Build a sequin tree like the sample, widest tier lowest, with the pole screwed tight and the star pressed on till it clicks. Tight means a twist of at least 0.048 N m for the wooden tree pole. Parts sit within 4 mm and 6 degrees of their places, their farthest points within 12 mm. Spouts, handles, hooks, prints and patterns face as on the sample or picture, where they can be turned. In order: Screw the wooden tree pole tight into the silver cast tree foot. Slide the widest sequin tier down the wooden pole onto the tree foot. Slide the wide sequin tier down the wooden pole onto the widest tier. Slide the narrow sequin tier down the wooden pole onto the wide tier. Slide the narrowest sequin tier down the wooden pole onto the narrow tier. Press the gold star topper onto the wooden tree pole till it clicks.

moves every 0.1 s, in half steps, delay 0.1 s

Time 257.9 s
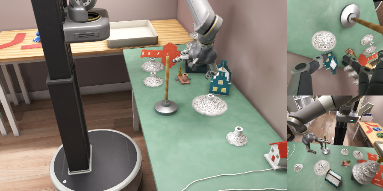C534 R567642510507590544421478558048t500463676i530624657m500534678r470624657e526537561

R550586498516458467500
R539582504513466470500
R526570508507478478500
R515560512504488486500
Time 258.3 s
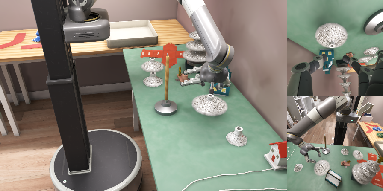C534 R579660510510581558403494525048t500463676i530624657m500534678r470625657e529551541

R508546512502494493500e503540497
R503530508
R499514504
hold
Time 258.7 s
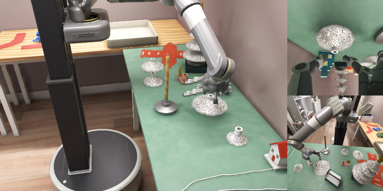C534 R582670512511579561402499518048t500463676i530624657m500534678r470625657e530559538

R498502501
hold
hold
hold
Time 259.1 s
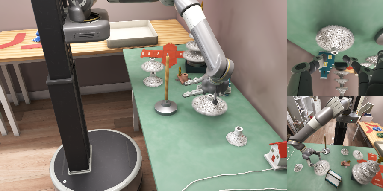C534 R581671512511579560402499519048t500463676i530624657m500534678r470625657e530560539

R502506506t500502500m500498500
R502516512t500505499i500497503m500493499r500498502
R505526520499500498500t500502500i500501500m500498500r500500499
R506532523t500505499i500498502m500494499r500499501
